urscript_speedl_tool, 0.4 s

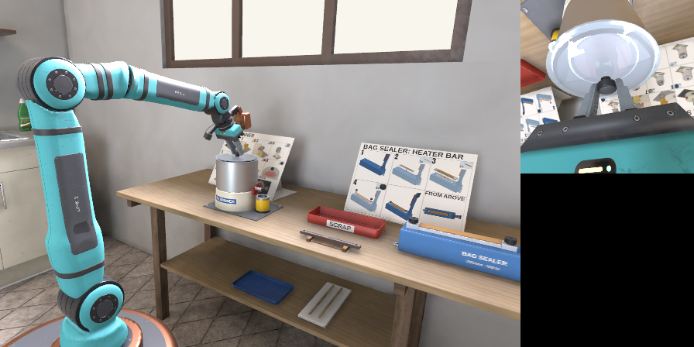R -87 241 1350, 34 86 39, -76 0 65, 31. Base. Camera 470, 1 24 97, 100 -2 0

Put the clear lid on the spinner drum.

speedl(in_tool([0.004, 0.001, 0.008, 0.00, 0.00, 0.00]), a=5)
rq_move(254)
set_base([0.000, 0.000, 0.000])
